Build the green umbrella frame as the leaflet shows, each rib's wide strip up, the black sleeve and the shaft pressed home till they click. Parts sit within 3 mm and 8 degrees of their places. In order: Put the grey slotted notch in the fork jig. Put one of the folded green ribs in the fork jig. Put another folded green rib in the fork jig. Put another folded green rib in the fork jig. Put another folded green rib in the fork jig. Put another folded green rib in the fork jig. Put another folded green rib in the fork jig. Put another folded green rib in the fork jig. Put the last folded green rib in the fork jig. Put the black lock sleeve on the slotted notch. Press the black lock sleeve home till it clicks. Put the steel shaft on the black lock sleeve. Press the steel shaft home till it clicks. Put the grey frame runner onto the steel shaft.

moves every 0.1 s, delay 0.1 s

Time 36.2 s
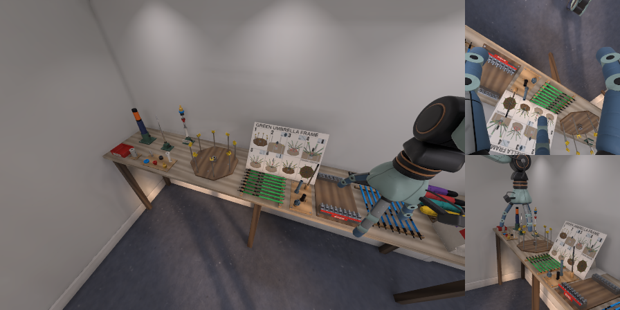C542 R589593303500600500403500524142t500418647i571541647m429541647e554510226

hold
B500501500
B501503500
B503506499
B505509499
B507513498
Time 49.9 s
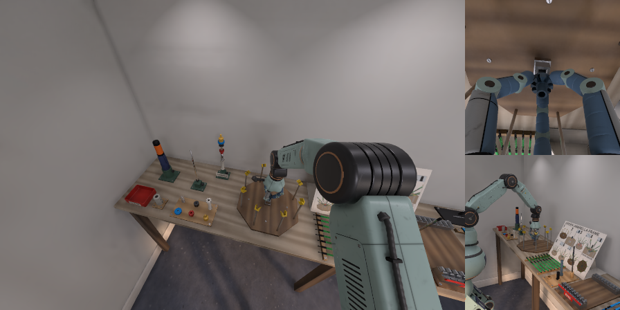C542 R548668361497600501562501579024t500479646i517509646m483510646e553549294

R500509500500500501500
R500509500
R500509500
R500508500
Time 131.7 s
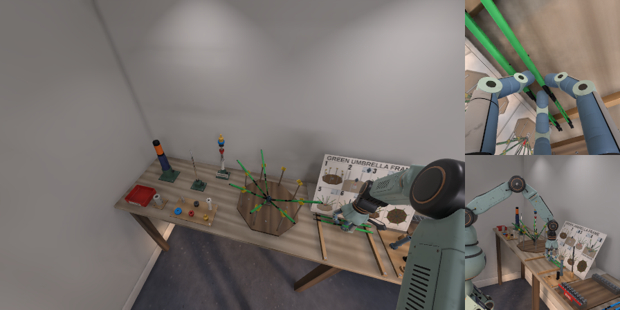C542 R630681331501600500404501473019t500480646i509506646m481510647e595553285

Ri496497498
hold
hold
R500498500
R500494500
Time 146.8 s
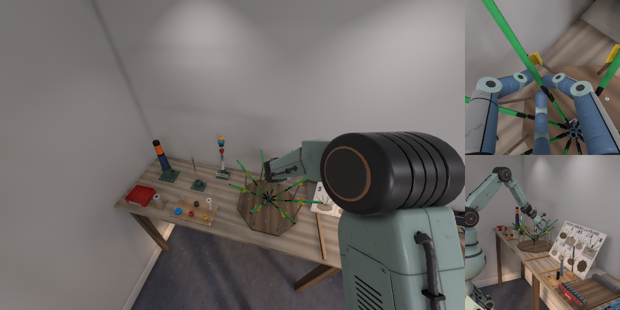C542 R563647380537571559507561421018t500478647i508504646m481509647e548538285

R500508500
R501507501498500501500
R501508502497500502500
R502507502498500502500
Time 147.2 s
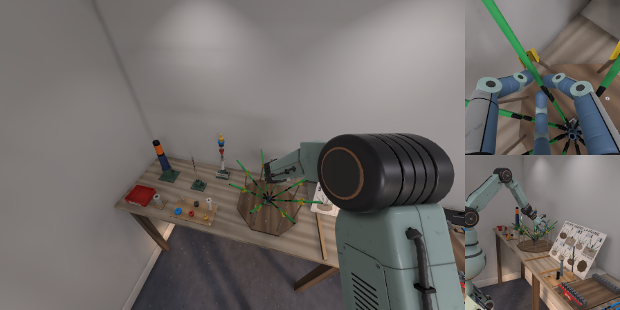C542 R563650380536574557507559420018t500478647i508504646m481509647e549540286

R502506501498500502500
R501504501
hold
hold
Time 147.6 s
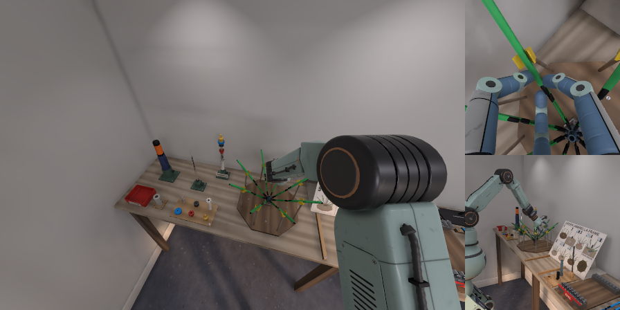C542 R563652381534575556506558419018t500478647i508504646m481509647e549541287

R500500500
hold
Ri497498498
Rt500501500i499499500m501500500
Rt500499500i501500500m499501500
Rt500496500i502501500m497502500
Rt500494500i504502499m495503500
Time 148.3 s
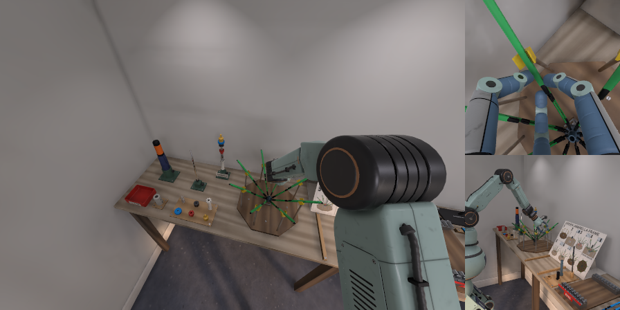C542 R563652381534575556506558419020t500478647i509505647m480509647e549541287

Rt500493500i515509499m494505500
Rt500498500i513508500m498503500
Rt500501500m501501500
hold
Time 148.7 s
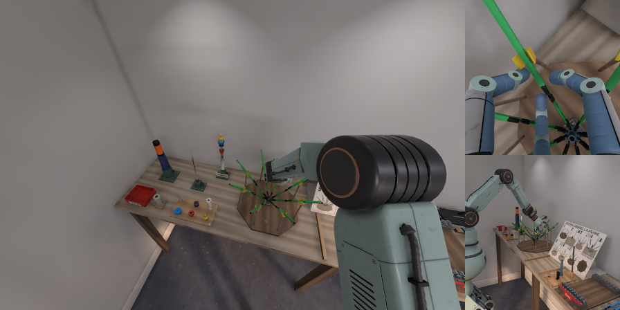C542 R563652381534575556506558419037t500472647i521512646m475513647e549541287

hold
R499500500
R498499500
R498497498
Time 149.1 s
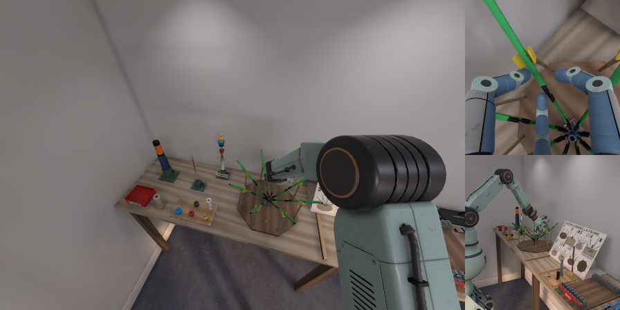C542 R563652381534575556506558419037t500474647i523513646m477513647e549541287

R499492495500501501500
R500486491500503503500
R505478487500506506500
R512473483501510508500
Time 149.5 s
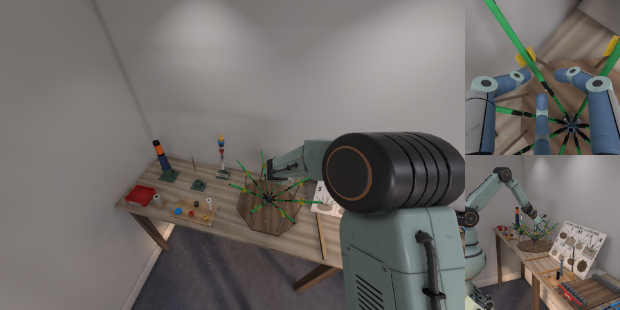C542 R563646377534577555500558419037t500474647i523513646m477513647e550536282

R522470480502514512500
R531471477502518515500
R539476473502521517500
R544482471502523517500
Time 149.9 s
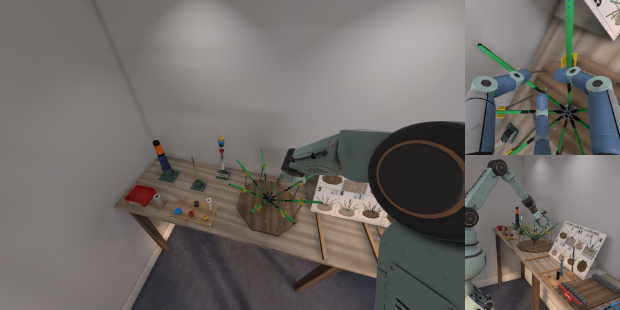C542 R576634367530582549467557425037t500474647i523513646m477513647e557526270

R547490469501524517500
R550496467501525517500
R551499467501525516500
R551500466500526515500
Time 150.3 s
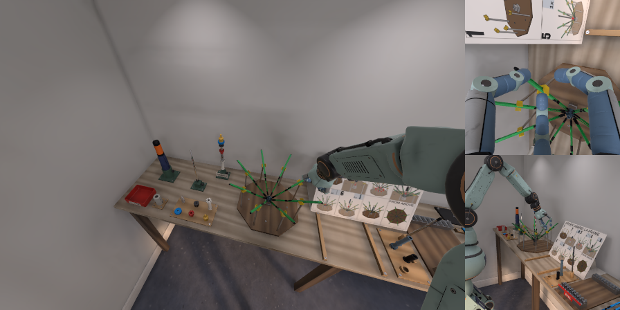C542 R597632352525588541430546446037t500474647i523513646m477513647e564521262

R551500467499526515500
R551499467499526514500
R552499466499527514500
R551500466499527513500
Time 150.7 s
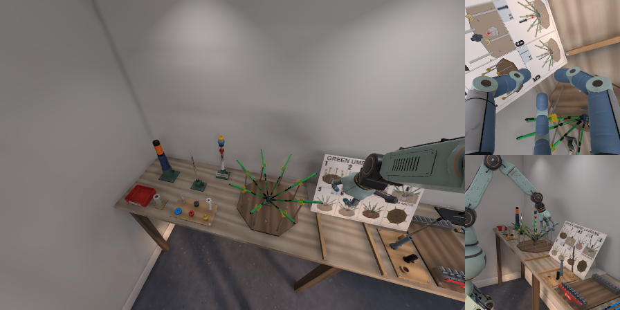C542 R620632337519593532406527478037t500474647i523513646m477513647e572521258

R551500467499527512500
R551500467498527511500
R552500467497527510500
R552501466497528510500
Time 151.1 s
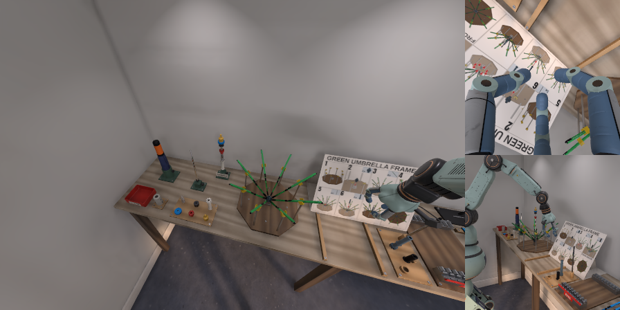C542 R642632322514596523402510518037t500474647i523513646m477513647e582523257

R551503467497528509500
R549506468496528509500
R545514471495529508500
R539523475495528507500
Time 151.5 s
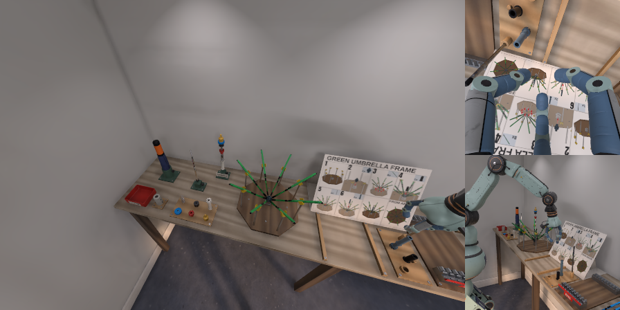C542 R663635308508599513418499557037t500474647i523513646m477513647e595530258

R533535479495528506500
R528543482495527505500
R523547486495525504500
R518546489496522503500
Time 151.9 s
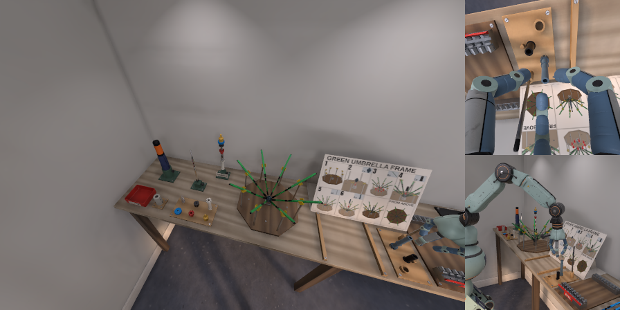C542 R675652300502600504447498585037t500474647i523513646m477513647e610543261

R512538493497516502500
R508529495498511501500
R504520497499506500500
R501511498499502500500
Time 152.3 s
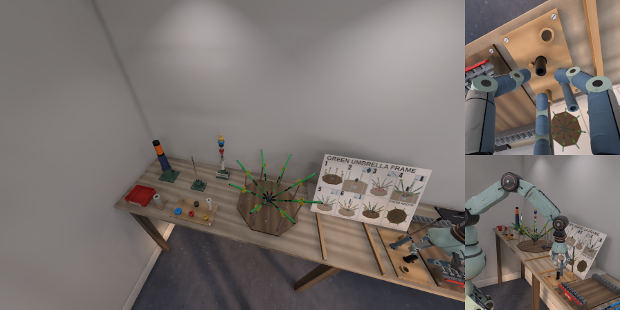C542 R679666297500600501463499593037t500474647i523513646m477513647e616552263

R500504499
R500501500
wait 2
R500502500
R500505500
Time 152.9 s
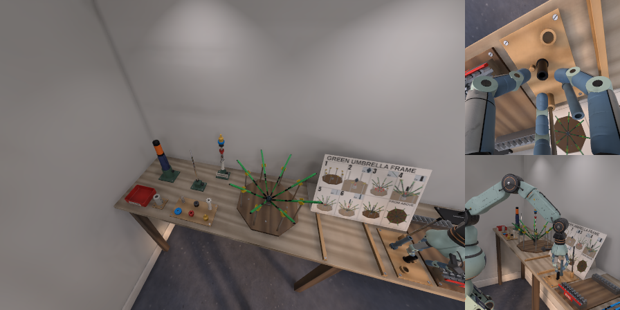C542 R679667297500600500464500593037t500474647i523513646m477513647e617553264

R500509500
R500512500
R500514500
R500514500
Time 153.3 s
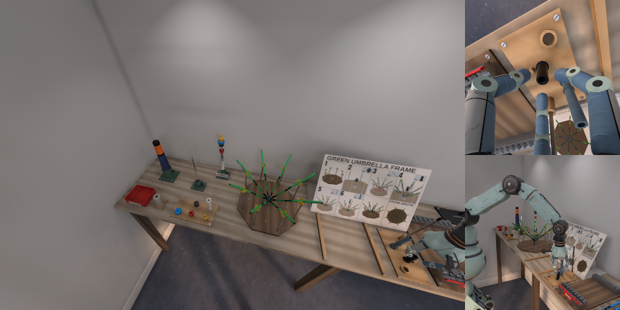C542 R679671297500600500464500593037t500474647i523513646m477513647e618556265

R500511500
R500507500
R500503500
hold
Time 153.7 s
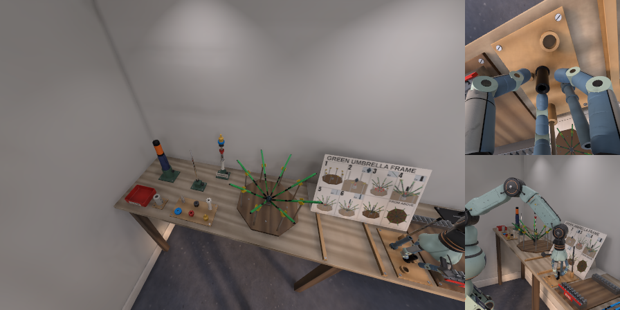C542 R679675297500600500463500593037t500474647i523513646m477513647e619558265

hold
Rt500513500i489493501m511494500
Ri489493501
Ri490494499
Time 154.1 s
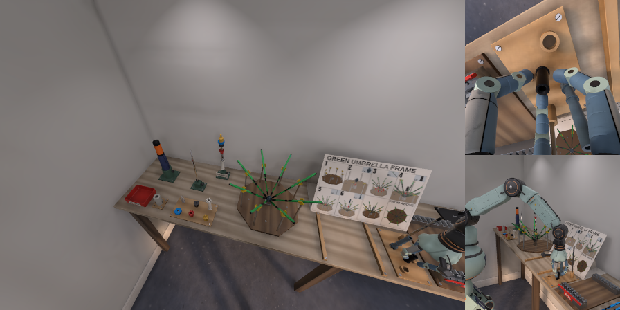C542 R679675297500600500463500593020t500483647i517509648m484509647e619558265

Ri495498499
Rt500502499i496498499m504498499
Rt500503498i494497498m506498498
Rt500504497i492496496m508497496
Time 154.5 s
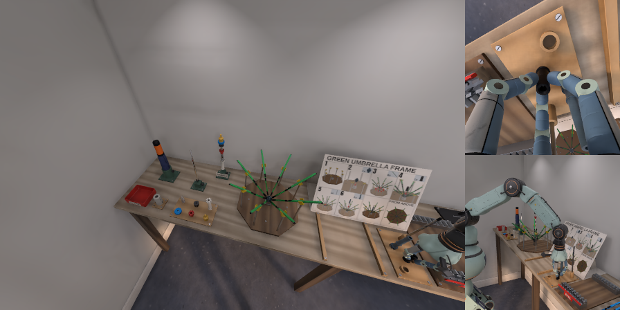C542 R679675297500600500463500593014t500485647i514508648m486507648e619558265

Rt500505497i490496495m509497495
Rt500505497i489496494m510496494
Rt500506498i488495493m511496494
hold
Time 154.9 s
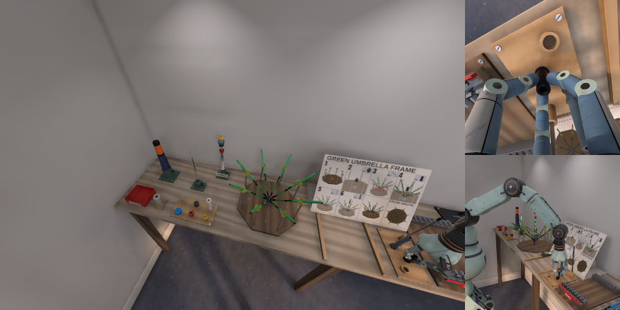C542 R679675297500600500464500593013t500486646i513507647m487507647e619558265

hold
R500498500t500503498i494497497m505497497
R500494500t500507496i489494494m511494494
R500489500t500511494i484491491m516491491
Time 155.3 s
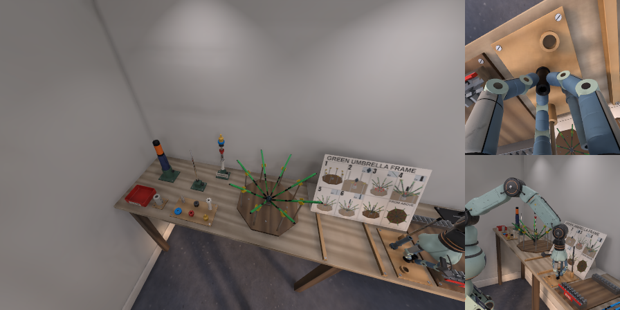C542 R679674297500600500463500593013t500486646i513507647m487507646e619557265

R500484500
R499477501500499500500m516492491
R497470502500498500500
R493463503500496500500
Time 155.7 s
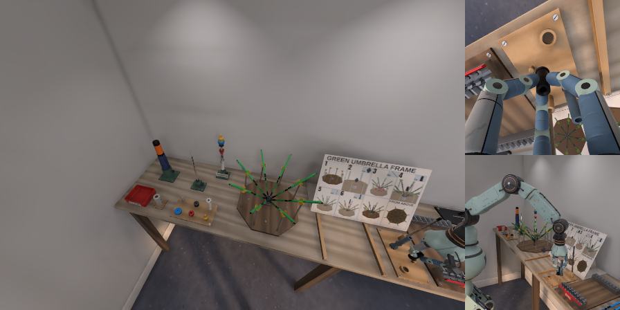C542 R679664297500600500462500593012t500487646i513507646m487507646e616551264

R489458505500493500500
R486453508500491500500
R482449510500489501500
R476450511500487501500
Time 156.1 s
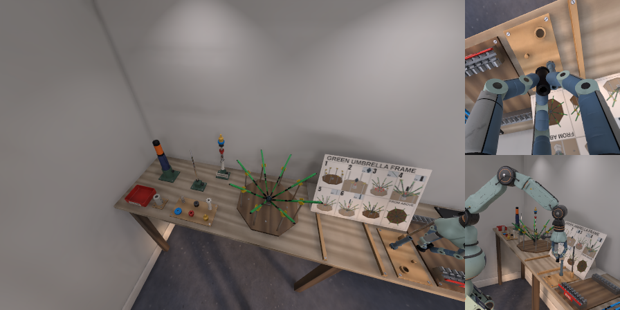C542 R672644300500600500451500587012t500487646i513507646m487507646e607540261

R471455513500486500500
R465465517500486500500
R460475520499486501500
R455486523499487501500
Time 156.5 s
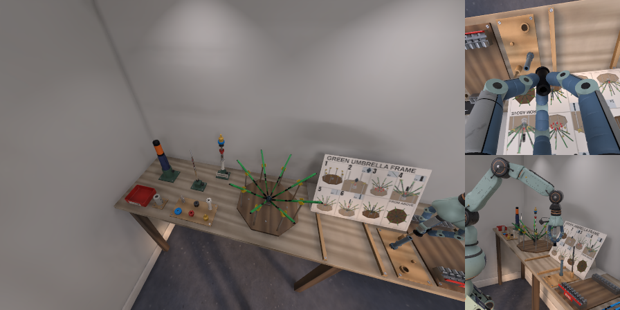C542 R658628307500600500433500575012t500487646i513507646m487507646e594530260

R449494525500487500500
R445498527501486500500
R445499527500486501500
R445500527500487501500
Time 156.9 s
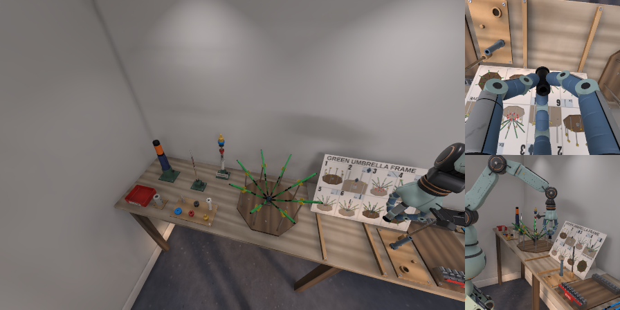C542 R635627319501600500420501559012t500487646i513507646m487507646e582525261

R444500528500487501500
R445500527500486501500i483493491m516493491
R446500527500486500500
R445501527501487500500
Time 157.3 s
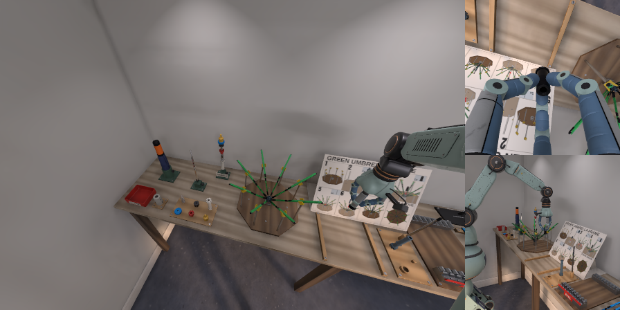C542 R610627331501600500409501541012t500487646i513507646m487507646e573524263

R445500527501487501500
R445500526500486501500
R446500526500486501500
R445501528500486501500
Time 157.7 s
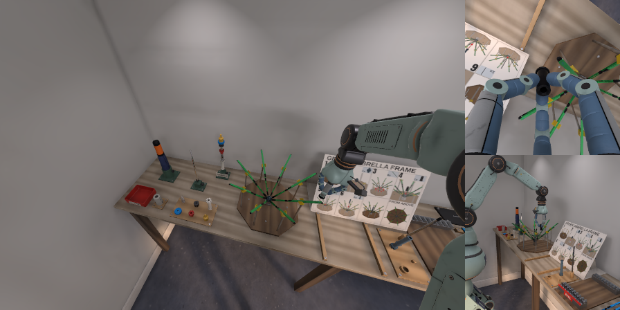C542 R586627343501600500402501522012t500487646i513507646m487507646e566525267

R445503527500487501500
R449509525500487500500
R454516523501486500500
R458527521501486501500
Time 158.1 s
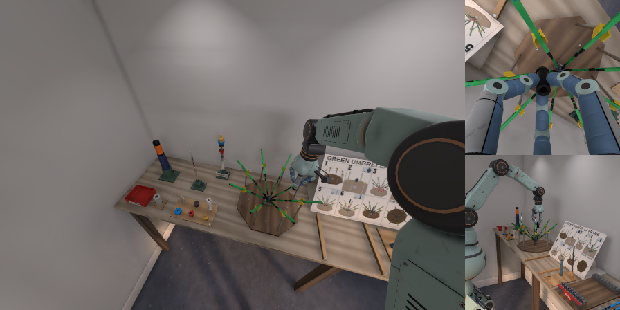C542 R564631354501600500400501502012t500487646i513507646m487507646e558530276

R463535518500487501500
R472540514500489501500
R479541511501491500500
R486535507501493500500
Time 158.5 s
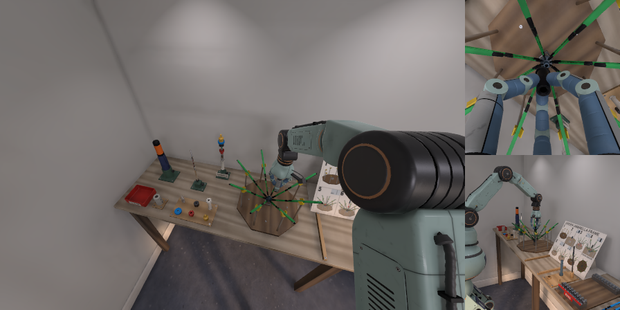C542 R551647360501600500401501485012t500487646i513507646m487507646e553539286

R491528504501496500500
R495517502
R498509500500499501500
R500504500m517494491
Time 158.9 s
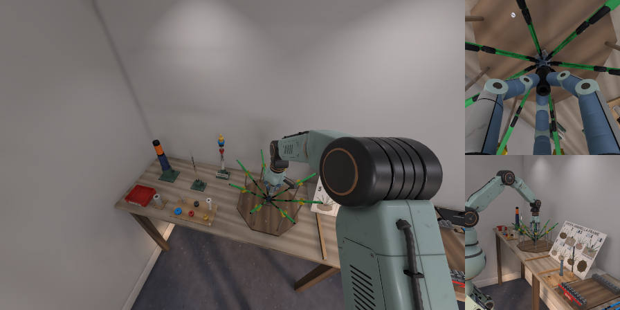C542 R548656361501600500402501480012t500487646i513507646m487507646e552543290

R501502500500500500500
hold
hold
R500501500
R500504500499500501500
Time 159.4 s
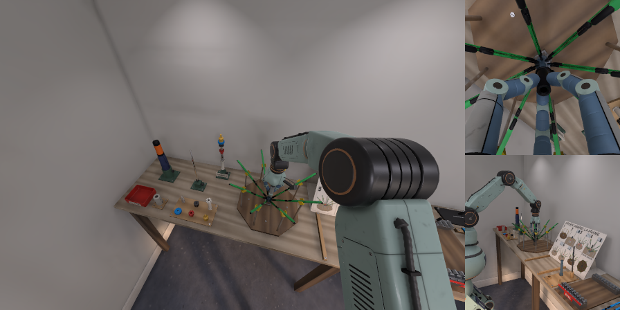C542 R548656361501600500402501480012t500487646i513507647m487508646e552544290

R501507500498500502500
R501509501498500502500
R501510501
R500511500500500501500
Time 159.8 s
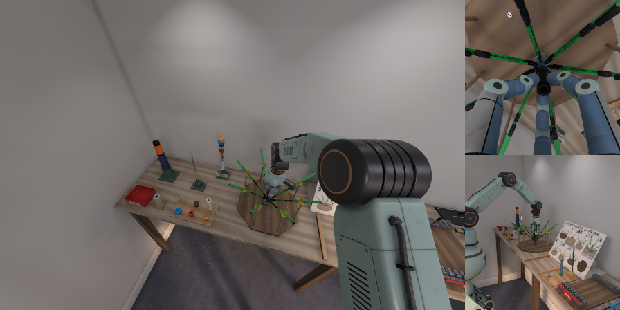C542 R548659362498600498402498480012t500487646i513507647m487508646e553547292

R500509500
R500506500
hold
R500501500
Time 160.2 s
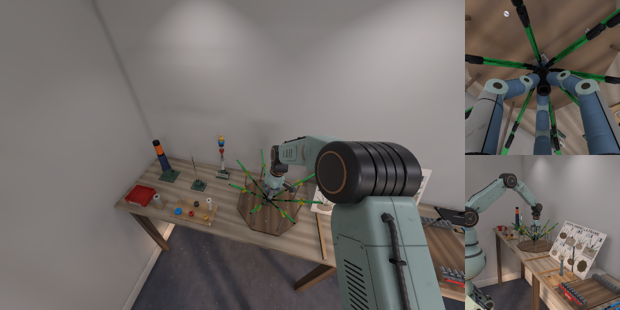C542 R548663362498600498402497480012t500487646i513507647m487508646e553548293

hold
hold
Rt500505498i491496496m509496496
R500501500t500499500i499500500m501500500
Rt500498500i502501500m498501500
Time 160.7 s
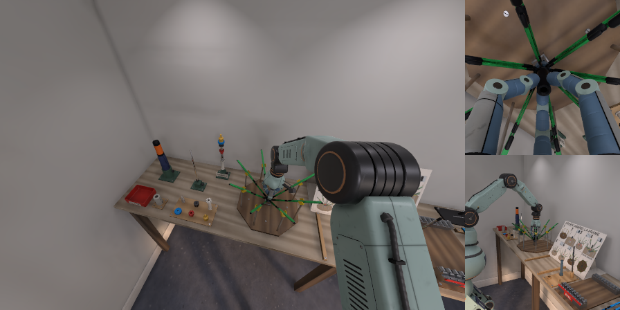C542 R548663362498600498402497480013t500486646i514508647m487508647e553548293

R500500499t500496500i503502500m497502500
R500497499t500492500i507504499m493504499
R500493500501500499500t500492501m493504500
R499490500502500498500i504503500m495502500
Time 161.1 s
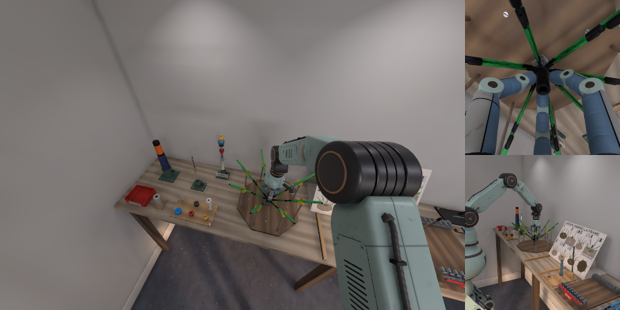C542 R548662361498600498402498480027t500479646i519511646m481511646e553547292

R498488499502500498500m498501500
R495489498
R492491498
R487494498
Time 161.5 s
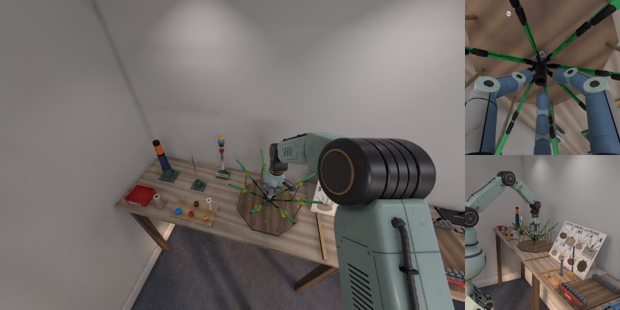C542 R546657361500600500402500480031t500477647i521512647m479512646e552544290

R485498498
R490503498
R497508499
R502513500
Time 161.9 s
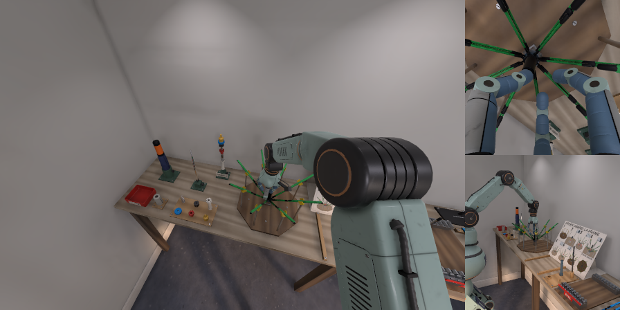C542 R542658360500600500402500480031t500477647i521512647m479512646e550544290

R504515501
R504519501t500496502
R503523500t500493504
R501522500t500489506
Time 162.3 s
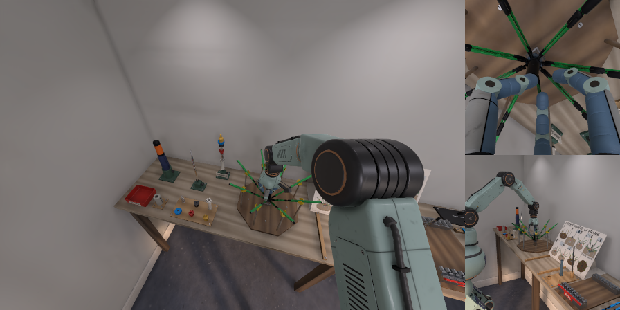C542 R544660362501600502402502481025t500486641i521512647m479512646e550546292

R499519499t500485508
R497513499t500482509
R496506499t500480510
R495495499t500479509
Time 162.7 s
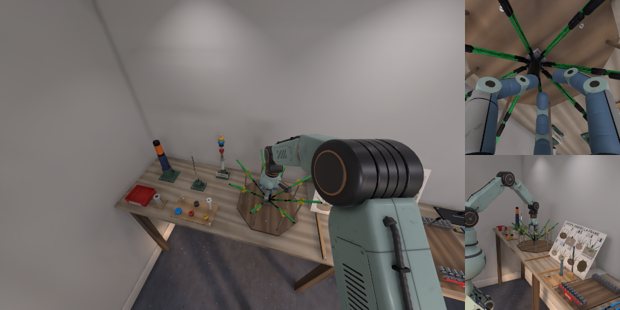C542 R544660361502600501402502481027t500483643i521512647m479512646e550545291

R496487499t500480508
R502486500t500485504
R507489501t500493502
R511497502t500508498
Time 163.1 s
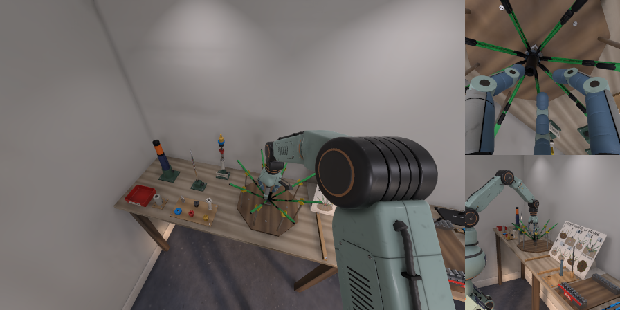C542 R544655360500600500402500480041t500463651i521512647m479512646e550542289

R513503503t500513496
R510508503
R506512501
R502515500t500502499
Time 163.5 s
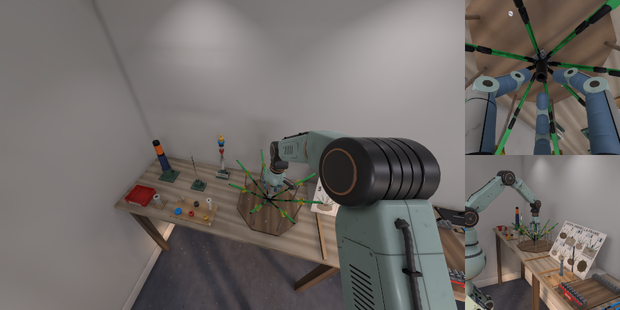C542 R548657361500600500402500480032t500475647i521512647m479512646e552544290

R500516500
R500512500
R500507500
R500503500
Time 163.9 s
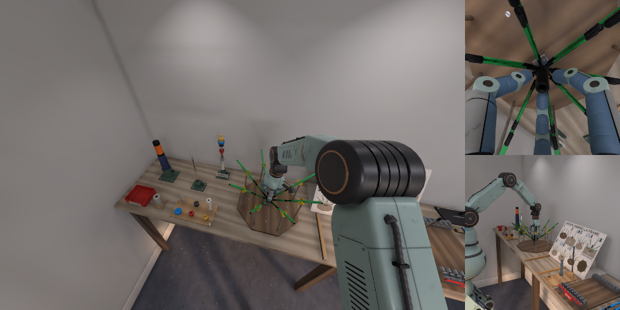C542 R548663361500600500402500480032t500476647i521512647m479512646e552547292

hold
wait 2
Rt500505500i496497500m504498500
hold
Rt500505500i495497500
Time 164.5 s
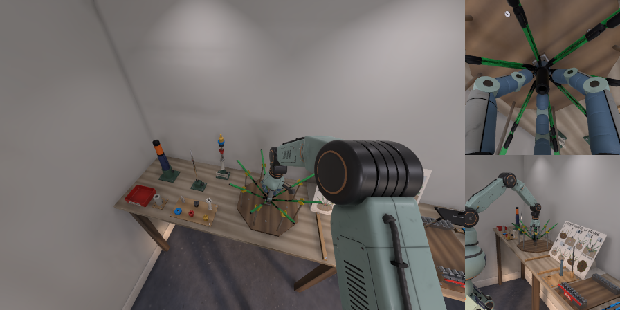C542 R548663361500600500402500480028t500479647i519511647m481511646e552547292

Rt500505500i495497500m504498500
Rt500505500i495498500m504498500
Rt500505500i495497500
Rt500505500i497499500m504498501
